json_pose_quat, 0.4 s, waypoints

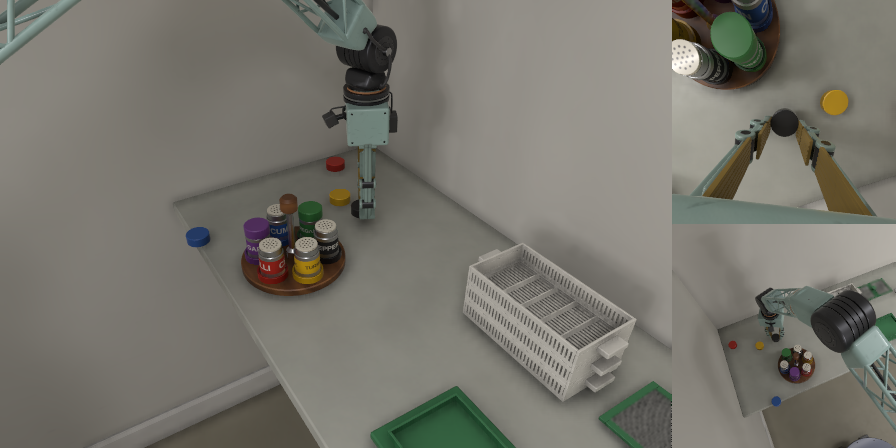R 958 268 57, 1 0 -100, 49 87 0, 49. Camera 406 -578 694, 40 72 -57, 86 -50 -3
{"arm": {"position": [0.958, 0.268, 0.057], "rotation": [0.002, 0.252, 0.968, 0.002], "gripper": 0.049}}

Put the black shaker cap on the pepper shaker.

{"arm": {"position": [0.920, 0.245, 0.135], "rotation": [-0.001, 0.260, 0.966, -0.001], "gripper": 0.040}}
